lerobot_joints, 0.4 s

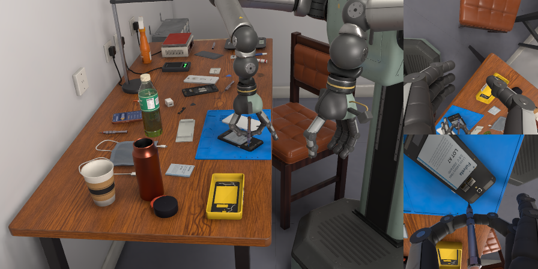R joints 103 30 -111 116 -66 2 17, 458 -93 58, 3 10 -99, -93 37 1, 5, tips 0 -13 129, 23 81 144, 0 10 131, -23 81 144. L joints 139 55 -126 125 -76 15 -26, 472 291 216, 18 0 -98, 98 -1 18, 52, tips 0 36 145, 23 -34 146, 0 -34 146, -23 -34 146. Torso joints 630. Base. Camera 1056 971 770, -33 -80 -49, -90 42 -8
{"right_j1.pos": 102.8, "right_j2.pos": 30.3, "right_j3.pos": -111.2, "right_j4.pos": 116.2, "right_j5.pos": -66.4, "right_j6.pos": 2.0, "right_j7.pos": 16.7, "right_grip.pos": 4, "right_thumb_x.pos": 0.0, "right_thumb_y.pos": -12.8, "right_thumb_z.pos": 128.9, "right_index_x.pos": 23.0, "right_index_y.pos": 81.0, "right_index_z.pos": 144.3, "right_middle_x.pos": 0.0, "right_middle_y.pos": 10.0, "right_middle_z.pos": 130.6, "right_ring_x.pos": -23.0, "right_ring_y.pos": 81.0, "right_ring_z.pos": 144.3, "left_j1.pos": 139.0, "left_j2.pos": 55.2, "left_j3.pos": -126.1, "left_j4.pos": 125.2, "left_j5.pos": -75.5, "left_j6.pos": 14.9, "left_j7.pos": -25.7, "left_grip.pos": 42, "left_thumb_x.pos": 0.0, "left_thumb_y.pos": 35.9, "left_thumb_z.pos": 145.2, "left_index_x.pos": 23.0, "left_index_y.pos": -34.2, "left_index_z.pos": 146.4, "left_middle_x.pos": 0.0, "left_middle_y.pos": -34.3, "left_middle_z.pos": 146.5, "left_ring_x.pos": -23.0, "left_ring_y.pos": -34.5, "left_ring_z.pos": 146.2, "t1.pos": 629.5, "forward.pos": 0.0, "left.pos": 0.0, "turn_left.pos": 0.0}

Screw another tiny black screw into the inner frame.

{"right_j1.pos": 101.8, "right_j2.pos": 27.2, "right_j3.pos": -109.8, "right_j4.pos": 116.8, "right_j5.pos": -70.5, "right_j6.pos": -2.5, "right_j7.pos": 72.0, "right_grip.pos": 0, "right_thumb_x.pos": 0.0, "right_thumb_y.pos": 9.0, "right_thumb_z.pos": 112.0, "right_index_x.pos": 23.0, "right_index_y.pos": 81.5, "right_index_z.pos": 143.9, "right_middle_x.pos": 0.0, "right_middle_y.pos": -23.2, "right_middle_z.pos": 99.6, "right_ring_x.pos": -23.0, "right_ring_y.pos": 81.5, "right_ring_z.pos": 143.9, "left_j1.pos": 139.1, "left_j2.pos": 55.2, "left_j3.pos": -126.1, "left_j4.pos": 125.1, "left_j5.pos": -75.6, "left_j6.pos": 15.1, "left_j7.pos": -25.8, "left_grip.pos": 41, "left_thumb_x.pos": 0.0, "left_thumb_y.pos": 36.0, "left_thumb_z.pos": 145.1, "left_index_x.pos": 23.0, "left_index_y.pos": -34.3, "left_index_z.pos": 146.3, "left_middle_x.pos": 0.0, "left_middle_y.pos": -34.0, "left_middle_z.pos": 146.6, "left_ring_x.pos": -23.0, "left_ring_y.pos": -34.3, "left_ring_z.pos": 146.7, "t1.pos": 628.3, "forward.pos": 0.1, "left.pos": 0.0, "turn_left.pos": 0.0}
